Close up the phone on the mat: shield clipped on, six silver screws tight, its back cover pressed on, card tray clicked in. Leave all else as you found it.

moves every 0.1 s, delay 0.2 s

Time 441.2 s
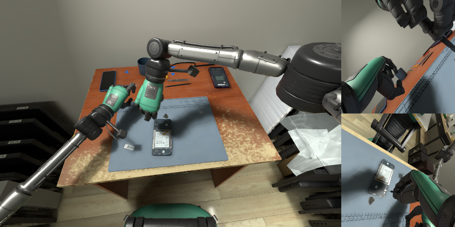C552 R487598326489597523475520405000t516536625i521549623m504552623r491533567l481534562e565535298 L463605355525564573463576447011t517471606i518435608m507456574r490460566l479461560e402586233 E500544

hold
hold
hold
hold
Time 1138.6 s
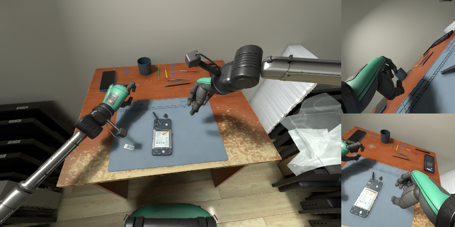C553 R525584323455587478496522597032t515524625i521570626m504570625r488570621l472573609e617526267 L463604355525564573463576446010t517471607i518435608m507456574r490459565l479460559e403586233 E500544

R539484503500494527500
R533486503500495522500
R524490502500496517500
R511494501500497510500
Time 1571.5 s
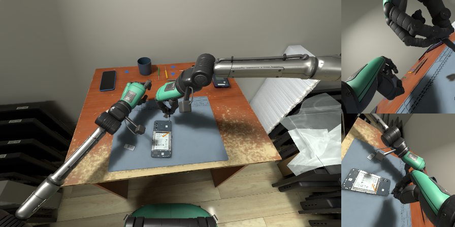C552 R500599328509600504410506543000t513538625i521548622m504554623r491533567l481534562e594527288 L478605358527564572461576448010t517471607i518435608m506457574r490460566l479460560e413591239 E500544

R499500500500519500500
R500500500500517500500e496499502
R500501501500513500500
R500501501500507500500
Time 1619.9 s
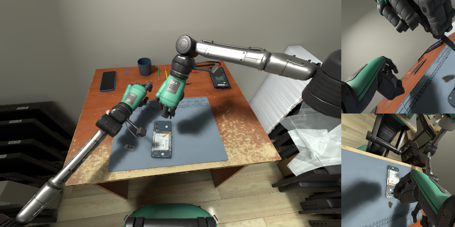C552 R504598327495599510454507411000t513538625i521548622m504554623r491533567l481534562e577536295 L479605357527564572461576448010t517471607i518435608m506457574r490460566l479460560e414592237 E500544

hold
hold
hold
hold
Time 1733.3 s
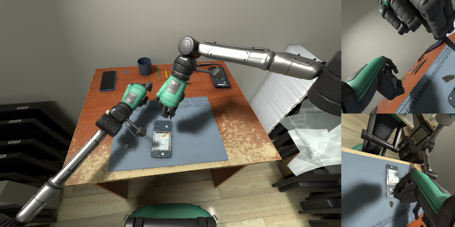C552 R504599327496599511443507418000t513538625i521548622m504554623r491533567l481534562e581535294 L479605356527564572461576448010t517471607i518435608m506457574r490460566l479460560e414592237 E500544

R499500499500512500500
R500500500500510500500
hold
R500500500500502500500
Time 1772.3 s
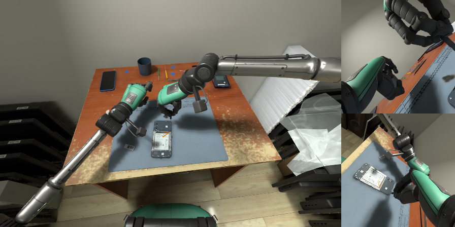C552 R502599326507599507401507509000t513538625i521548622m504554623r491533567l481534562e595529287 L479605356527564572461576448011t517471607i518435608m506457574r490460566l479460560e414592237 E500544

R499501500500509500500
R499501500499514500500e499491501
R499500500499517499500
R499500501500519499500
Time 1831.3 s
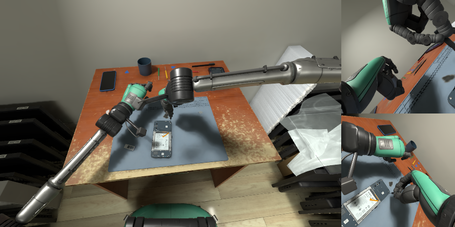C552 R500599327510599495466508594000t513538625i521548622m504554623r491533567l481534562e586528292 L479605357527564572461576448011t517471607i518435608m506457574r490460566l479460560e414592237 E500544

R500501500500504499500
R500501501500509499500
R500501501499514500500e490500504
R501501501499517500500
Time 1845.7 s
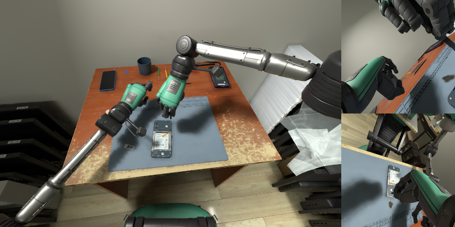C553 R504599327495599510455507411000t513538625i521548622m504554623r491533567l481534562e577537295 L479604356527564572461576448011t517471607i518435608m506457574r490460566l479460560e413592237 E500544

R500499500500503500500
R500500500500503500500
hold
hold
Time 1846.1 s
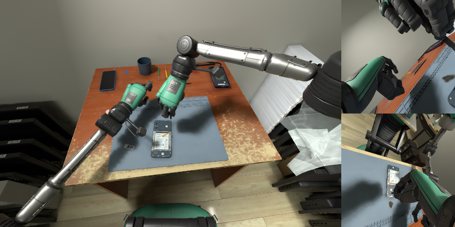C553 R504599327495599510452507412000t513538625i521548622m504554623r491533567l481534562e578537295 L479604356527564572461576448011t517471607i518435608m506457574r490460566l479460560e413592237 E500544

hold
hold
hold
R500499500500502500500
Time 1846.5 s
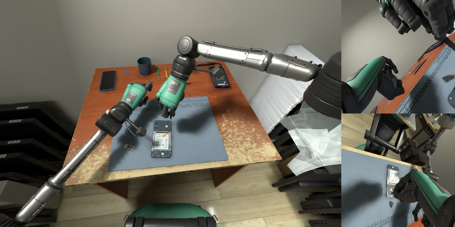C553 R504599327495599510451507413000t513538625i521548622m504554623r491533567l481534562e578537295 L479604356527564572461576448011t517471607i518435608m506457574r490460566l479460560e413592237 E500544

R500499500500503500500
R500499500500503500500
hold
hold
R499500499500502500500
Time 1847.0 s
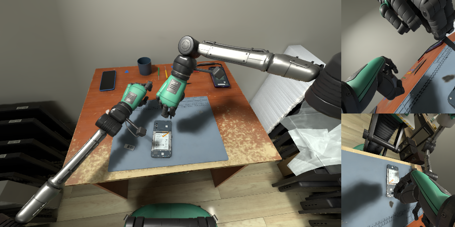C553 R504599327495599511449507415000t513538625i521548622m504554623r491533567l481534562e579537294 L479604356527564572461576448011t517471607i518435608m506457574r490460566l479460560e413592237 E500544

R499500499500503500500
R500500499500503500500
hold
hold
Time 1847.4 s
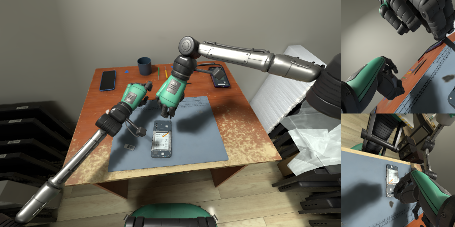C553 R503599327496599511446507416000t513538625i521548622m504554623r491533567l481534562e580537294 L479604356527564572461576448011t517471607i518435608m506457574r490460566l479460560e413592237 E500544

hold
R500500500500502500500
R500500500500503500500
R500499500500503500500
hold
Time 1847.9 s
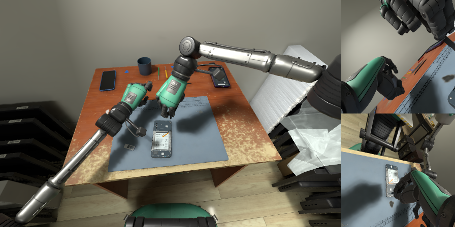C553 R504599327496599511444507418000t513538625i521548622m504554623r491533567l481534562e580537294 L479604356527564572461576448011t517471607i518435608m506457574r490460566l479460560e413592237 E500544

hold
R500500500
hold
R500500500500501500500
R500500500500503500500
R500500499500503500500
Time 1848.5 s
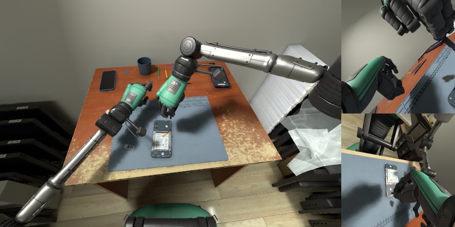C553 R504599327496599511443507418000t513538625i521548622m504554623r491533567l481534562e580537294 L479604356527564572461576448011t517471607i518435608m506457574r490460566l479460560e413592237 E500544

R500499499500502500500
hold
hold
hold
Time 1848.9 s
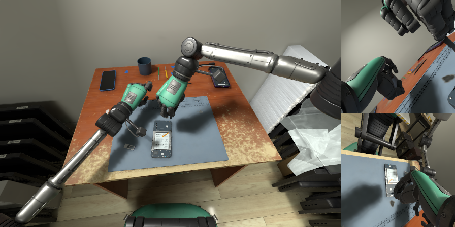C553 R504599327496599511440507420000t513538625i521548622m504554623r491533567l481534562e581537293 L479604356527564572461576448011t517471607i518435608m506457574r490460566l479460560e413592237 E500544

R500501500
hold
hold
hold
R500501500
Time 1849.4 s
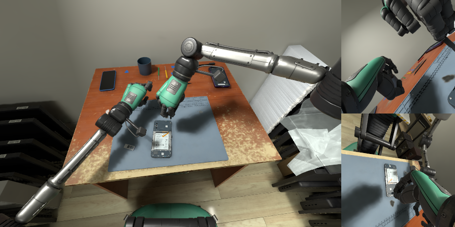C553 R504599327496599511440507420000t513538625i521548622m504554623r491533567l481534562e581537293 L479604356527564572461576448011t517471607i518435608m506457574r490460566l479460560e413592237 E500544

hold
R500501499
R500501499500501500500
R500501499500504500500
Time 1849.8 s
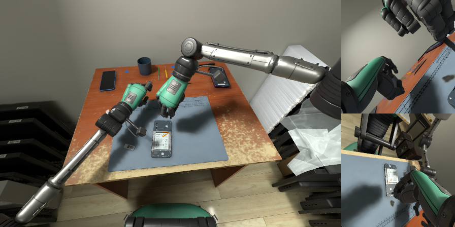C552 R503599327496599511440507420000t513538625i521548622m504554623r491533567l481534562e581537293 L479604356527564572461576448011t517471607i518435608m506457574r490460566l479460560e413592237 E500544

R500501499500507500500
R500501499500511500500e508497497
R500501499500514500500
R499500499500516500500
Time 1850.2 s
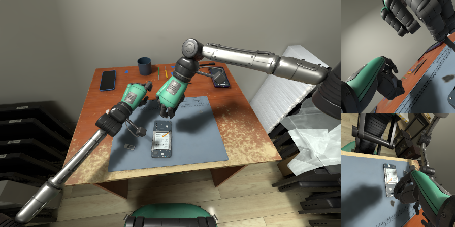C552 R503599326497599511435507424000t513538625i521548622m504554623r491533567l481534562e583537293 L479604356527564572461576448011t517471607i518435608m506457574r490460566l479460560e413592237 E500544

R499501499499516500500
R499500500499516500500
R499501500500515500500
R499501500500513500500
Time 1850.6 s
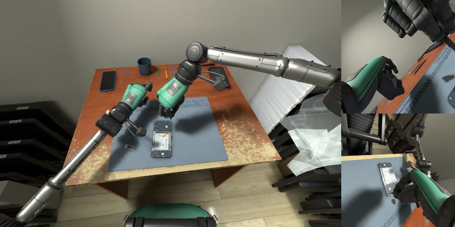C552 R503599326500599511420507440000t513538625i521548622m504554623r491533567l481534562e587537291 L479605357527564572461576448011t517471607i518435608m506457574r490460566l479460560e414592237 E500544

R499500499500510500500
R500500500500506500500
hold
hold
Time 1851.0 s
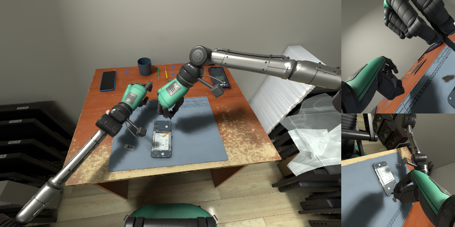C552 R503599326502599511411507454000t513538625i521548622m504554623r491533567l481534562e590536290 L479605357527564572461576448011t517471607i518435608m506457574r490460566l479460560e414592237 E500544

hold
R500501500500504500500e502495500
R499501500500510500500
R499500499500515500500
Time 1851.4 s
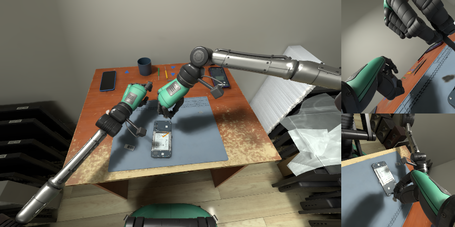C552 R503599326502599511410507458000t513538625i521548622m504554623r491533567l481534562e590535290 L479605356527564572461576448011t517471607i518435608m506457574r490460566l479460560e414592237 E500544

R499500499499517500500
R499501500499519500500
R498501500500520500500
R498500500500520500500
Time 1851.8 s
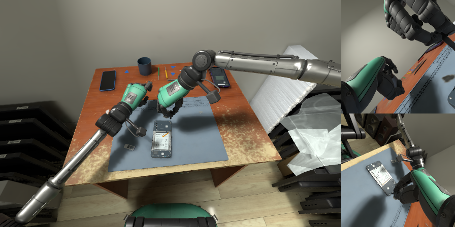C552 R502599326504599510403507477000t513538625i521548622m504554623r491533567l481534562e593533288 L479604356527564572461576448011t517471607i518435608m506457574r490460566l479460560e413592237 E500544

R498500500500519500500
R499501501500519500500e502489499
R499501501500519499500
R499500501500520499500
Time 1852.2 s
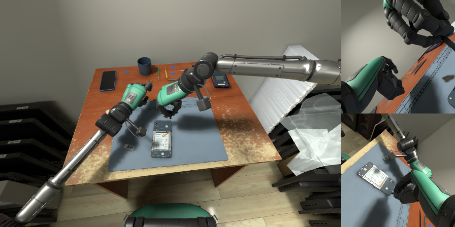C552 R502599326507599508400507504000t513538625i521548622m504554623r491533567l481534562e595530288 L479605356527564572461576448011t517471607i518435608m506457574r490460566l479460560e413592237 E500544

R498500500500520500500
R499500500500519500500
R499500501500519500500
R499501501500516500500
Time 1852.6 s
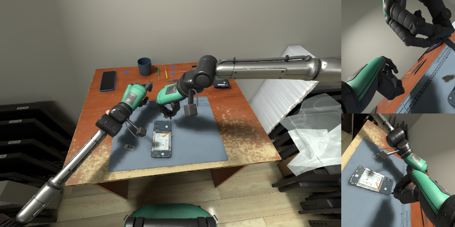C552 R501599326510599506406507534000t513538625i521548622m504554623r491533567l481534562e595527288 L479605357527564572461576448011t517471607i518435608m506457574r490460566l479460560e414592237 E500544

R499501500500513500500
R500501500499508500500
hold
hold
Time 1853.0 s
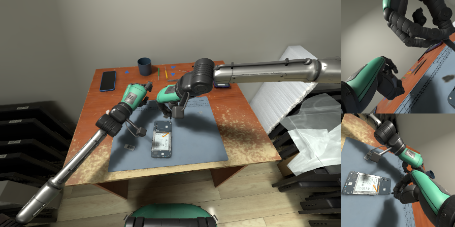C552 R501599326511599504413507548000t513538625i521548622m504554623r491533567l481534562e595527288 L479605357527564572461576448011t517471607i518435608m506457574r490460566l479460560e414592237 E500544

hold
R500501500500504500500
R500501500500509500500e499498501
R499501500500514500500
R499500501500517500500
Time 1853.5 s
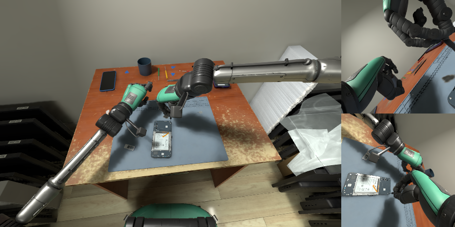C552 R501599326511599503415507552000t513538625i521548622m504554623r491533567l481534562e594527288 L479605357527564572461576448011t517471607i518435608m506457574r490460566l479460560e414592237 E500544

R499500501500519500500
R499501501499519499500
R499501501499519499500
R499501501500520500500
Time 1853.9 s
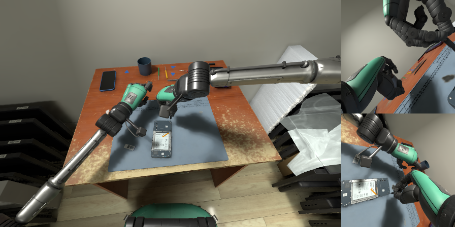C552 R501599327511599500432508573000t513538625i521548622m504554623r491533567l481534562e592527289 L479605356527564572461576448011t517471607i518435608m506457574r490460566l479460560e414592237 E500544

R499501501500520500500e490501505
R500501501500519500500
R500501501499519499500
R500501501499519499500
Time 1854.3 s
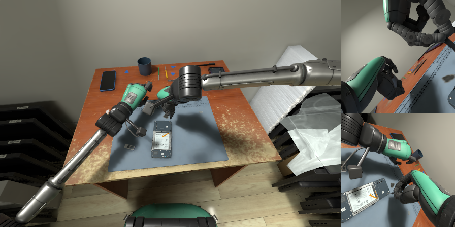C552 R501599327511599497454508588000t513538625i521548622m504554623r491533567l481534562e588528291 L479604357527564572461576448011t517471607i518435608m506457574r490460566l479460560e414592237 E500544

R500501501500517499500
R500501501500513500500
R500501500500507500500
hold
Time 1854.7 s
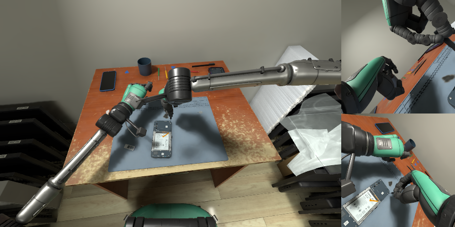C552 R501599328511599495474508596000t513538625i521548622m504554623r491533567l481534562e584530293 L479605357527564572461576448011t517471607i518435608m506457574r490460566l479460560e414592237 E500544

hold
R500501500499504500500
R500501500499509500500
R500501500499513500500e490499504
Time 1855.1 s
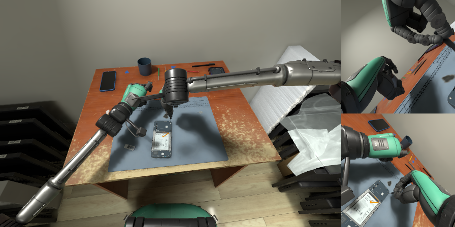C552 R501599328510599494478508597000t513538625i521548622m504554623r491533567l481534562e583530293 L479605357527564572461576448011t517471607i518435608m506457574r490460566l479460560e414592237 E500544

R500501500499515500500
R500501501499517499500
R500501501500518499500
R500501501500518499500
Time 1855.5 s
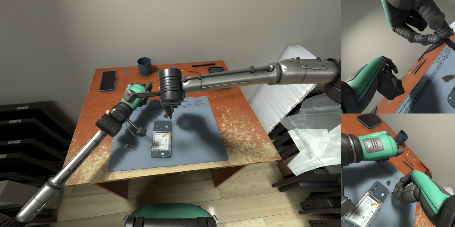C552 R500599328509599492496509600000t513538625i521548622m504554623r491533567l481534562e579530295 L479605356527564572461576448011t517471607i518435608m506457574r490460566l479460560e413592237 E500544

R501501501499518500500
R501501501499517500500
R501501501499517500500
R500501500499518499500e486502503
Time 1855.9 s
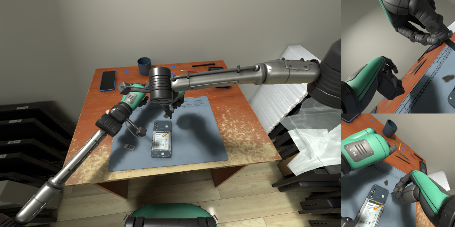C552 R501599329506599489524509597000t513538625i521548622m504554623r491533567l481534562e575532296 L479605356527564572461576448011t517471607i518435608m506457574r490460566l479460560e414592237 E500544

R500501500499518500500
R501501501500518500500
R501501500499517500500
R501501500499515499500
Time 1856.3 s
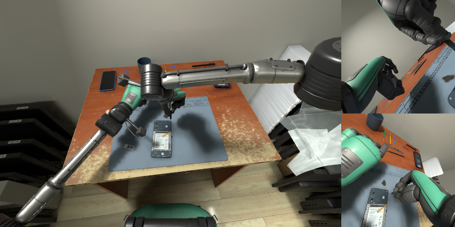C552 R501599329503599488547509588000t513538625i521548622m504554623r491533567l481534562e570533297 L479605356527564572461576448011t517471607i518435608m506457574r490460566l479460560e413592237 E500544

R500501500499512499500
hold
hold
hold
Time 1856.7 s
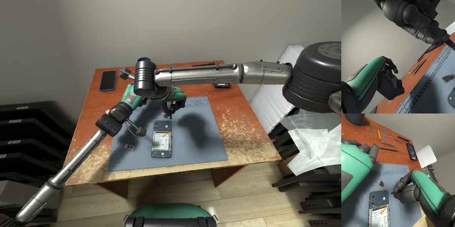C552 R501599329502599487561509579000t513538625i521548622m504554623r491533567l481534562e566535297 L479605356527564572461576448011t517471607i518435608m506457574r490460566l479460560e414592237 E500544

R500500500500501500500
R500499500
R500498499500497500500
R500497499500491500500
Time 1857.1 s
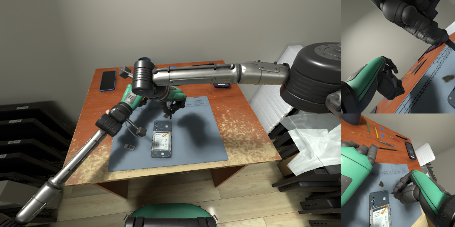C552 R501599329502599488562508578000t513538625i521548622m504554623r491533567l481534562e566535297 L479605356527564572461576448011t517471607i518435608m506457574r490460566l479460560e413592237 E500544

R499498499500481500500e512491499
R499499498500471500500
R498499497500459501500
R499499496500449501500e536489491
